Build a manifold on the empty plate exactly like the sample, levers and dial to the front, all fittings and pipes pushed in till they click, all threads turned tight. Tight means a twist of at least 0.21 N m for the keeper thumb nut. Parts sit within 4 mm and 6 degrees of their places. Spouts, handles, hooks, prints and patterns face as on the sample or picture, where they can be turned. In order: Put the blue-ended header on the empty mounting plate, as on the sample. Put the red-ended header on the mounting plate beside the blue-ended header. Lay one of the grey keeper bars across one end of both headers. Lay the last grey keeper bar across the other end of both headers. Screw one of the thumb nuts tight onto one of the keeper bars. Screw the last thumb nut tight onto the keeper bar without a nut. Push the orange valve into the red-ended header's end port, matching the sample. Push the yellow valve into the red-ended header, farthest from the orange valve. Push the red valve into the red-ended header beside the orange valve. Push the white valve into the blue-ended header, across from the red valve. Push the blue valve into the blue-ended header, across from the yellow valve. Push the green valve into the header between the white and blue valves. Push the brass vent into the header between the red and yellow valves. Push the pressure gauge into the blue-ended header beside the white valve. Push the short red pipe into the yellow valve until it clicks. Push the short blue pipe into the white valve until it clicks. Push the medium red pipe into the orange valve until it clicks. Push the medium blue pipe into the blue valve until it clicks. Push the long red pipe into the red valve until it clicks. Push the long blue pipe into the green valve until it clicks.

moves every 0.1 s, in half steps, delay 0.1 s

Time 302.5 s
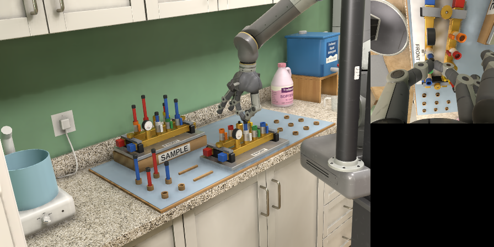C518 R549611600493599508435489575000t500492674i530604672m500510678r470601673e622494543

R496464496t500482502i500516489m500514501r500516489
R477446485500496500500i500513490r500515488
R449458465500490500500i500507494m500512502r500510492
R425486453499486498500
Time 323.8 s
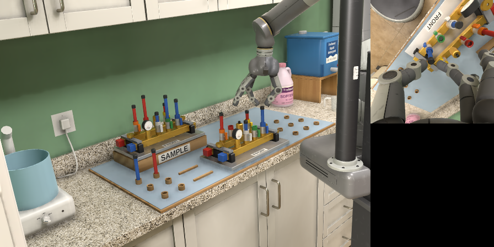C518 R567602616492600502402492516018t500478675i530604672m500520678r470603672e625494541

Ri500511492r500514489
Ri500508494r500511491
Rt500504500i500505496m500496500r500507494
Rt500505500m500495500
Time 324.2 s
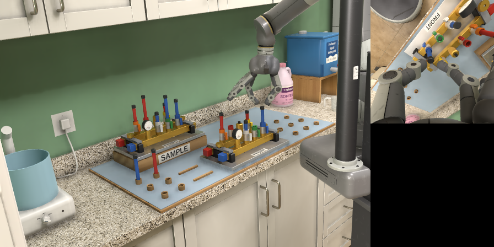C518 R567602616491600501402490516020t500477676i530622660m500520678r470621660e624494540

R500500500500498500500t500505500
Rt500505500m500495500
Rt500505500m500495500
Rt500505500m500495500
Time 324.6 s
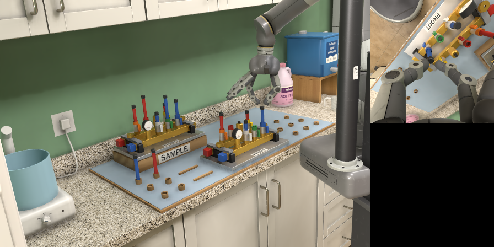C518 R567602616491600501402490515010t500482676i530624658m500515678r470624657e625494540

R500500500500502500500t500505500m500495500
R500504500t500505500m500495500
R502510499t500503500m500498500
R502516499t500508497i500499500m500488495r500498502
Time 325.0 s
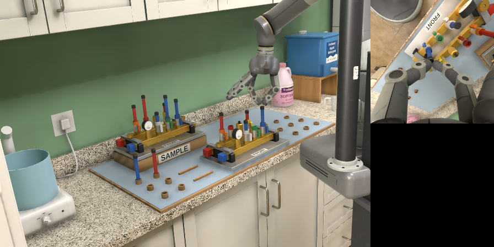C518 R567602616491600501402490516000t500488676i530624658m500510678r470624657e625494540

R501518497t500519491i500496503m500472485r500495504
R499520498t500528484i500494505m500458472r500493506
R499528498t500530482i500494505m500454468r500492506
R502532499i500495504r500492506
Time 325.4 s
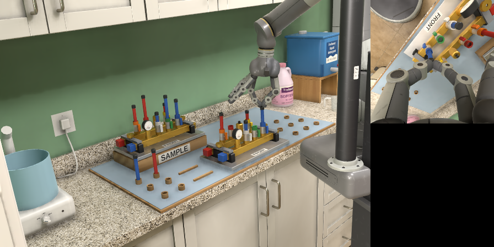C518 R567604616490600502402490516000t500492674i530616664m500509678r470620661e625494541

R502534499i500495503r500492506
Ri500496503m500454468r500492505
Ri500497502r500492505
Ri500496503r500492505
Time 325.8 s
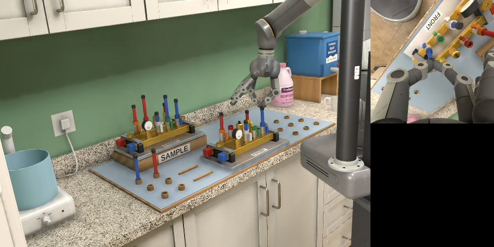C518 R567604616490599502402490516000t500492674i530610669m500509678r470610668e625494542

Ri500498501r500492505
Rt500527484m500455469r500493504
R501522497t500517490i500505496m500467479r500502499
R499504498t500498498i500511492m500493494r500516490
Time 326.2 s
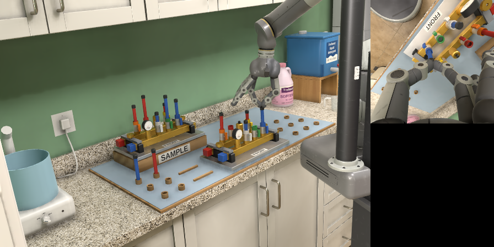C518 R567604616490599502402490516000t500492674i530607671m500509678r470602673e625494541

R493472495t500484501i500516487m500513500r500520486
R478442488t500483502m500516501r500516489
R448450473i500508493r500511491
R417482459i500504497
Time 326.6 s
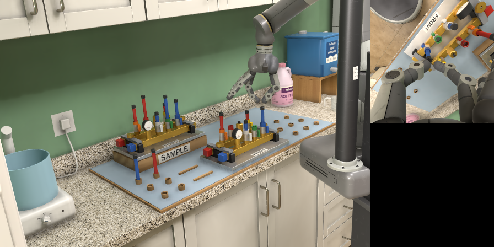C518 R565598615490600501402490516012t500481675i530621660m500517677r470619662e624494538

R401504456499500498500
R400510454r500504496e503508568
R402510453
R403508455500500500500r500505496
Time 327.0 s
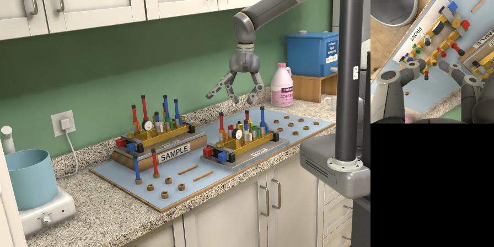C518 R545597605492600501402492516027t500474676i530625657m500524678r470621661e624494546

R401510451
R401512451
R402510453r500501499
R403510455500500500500
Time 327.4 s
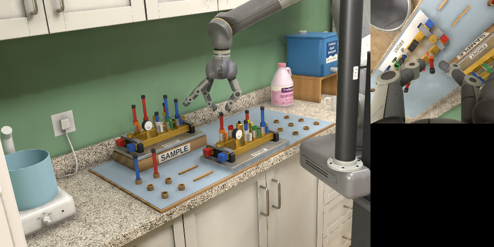C518 R526598597493600501402493516027t500474676i530625657m500524678r470624657e617499563

R402510453
R402512453
R404510452
R402510453500500500500
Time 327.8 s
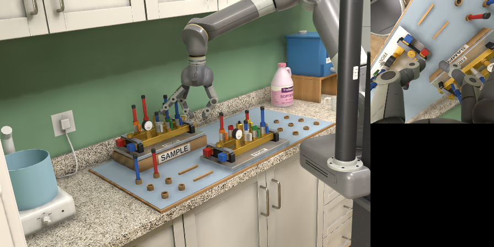C518 R505601586494600501402494516027t500474676i530625657m500524678r470625657e601507572

R403510455
R403512455
R405514454e415556496
R410522456
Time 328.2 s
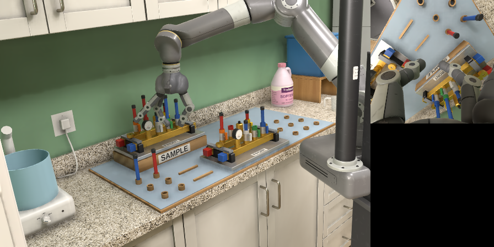C518 R481603575495600501401495516027t500474676i530625657m500524678r470625657e581517573

R429542466500498500500
R451558478
R475552490
R493536499
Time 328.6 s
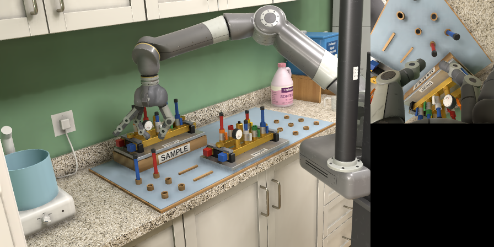C518 R464612567496600501401496516027t500474676i530625657m500524678r470625657e565530571

R502516499
hold
hold
R501500502
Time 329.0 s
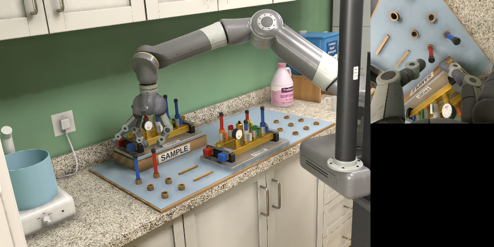C518 R463617567495600501401495515027t500474676i530625657m500524678r470625657e564531572

hold
hold
R500512500
R500524500
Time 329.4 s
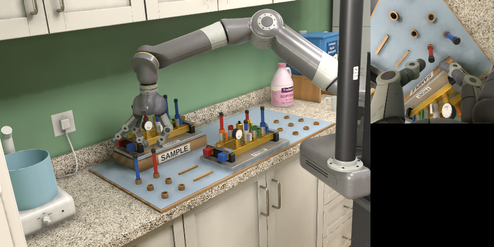C518 R463617567495600501401495515027t500474676i530625657m500524678r470625657e564531572

R500528500
R500524500
R502516499
hold
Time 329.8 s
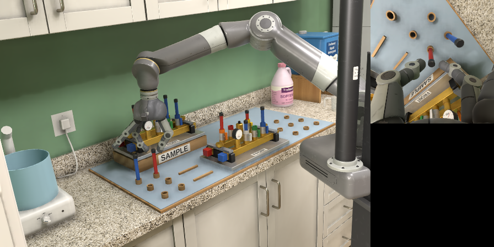C518 R463622567495600501401495515027t500474676i530625657m500524678r470625657e563533573

hold
hold
Rt500505500m500492500
Rm500490500
Rt500505500m500495500
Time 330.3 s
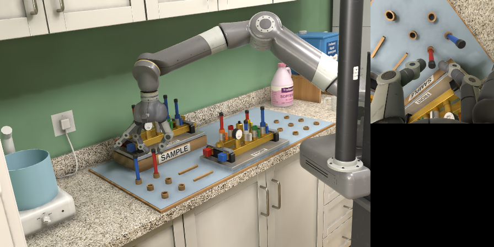C518 R463623567495600501401495515022t500476676i530625657m500521678r470625657e563533573

Rt500505500m500495500
Rt500505500
Rt500501500m500499500
Rt500506497i500498502m500489495r500497502
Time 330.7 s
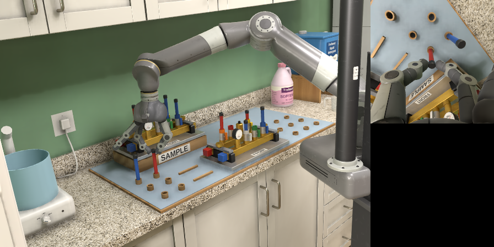C518 R463623567495600501401495515013t500480676i530625657m500516679r470625657e563533573

R501498502t500513494i500494505m500479490r500493506
R501488502t500516493i500492507m500474488r500493506
R500472500t500517493i500492506m500474487r500492506
R504448500t500517493i500492506m500473487r500492506
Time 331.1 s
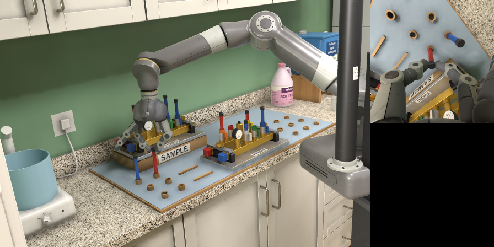C518 R463622567495600501401495515010t500481675i530620661m500515677r470619661e563533573

R513428503i500492506r500492506
R537422511i500492505r500492505
R563432518i500492505r500492505e565444509
R585452522i500493504r500492505e582440517
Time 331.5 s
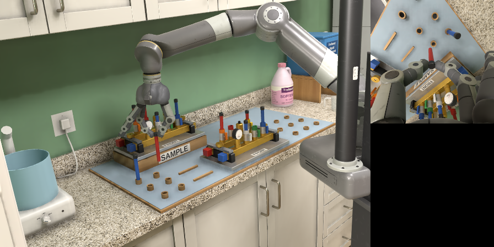C518 R467609568495600501401495515009t500481675i530610668m500514677r470610668e569526571

R596470525500500500500i500493504r500492505
R599480524i500493504r500493504
R599480524498500501500
R600480525
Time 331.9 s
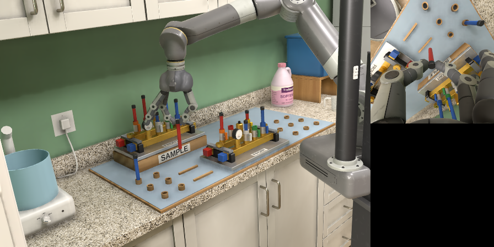C518 R489600573493600501401493515009t500481675i530601674m500514677r470600675e588512572

R599480528
R599480531
R595480537500500500500
R590478549
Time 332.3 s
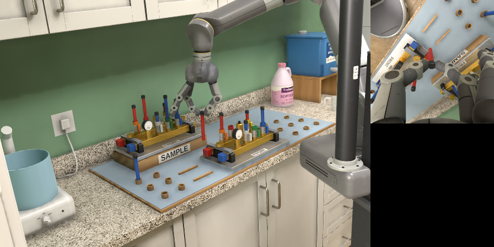C518 R511596580492600501401492515009t500481675i530599675m500514677r470599675e608501565

R582478559
R569480570
R560480582
R548480590500502500500e519504515
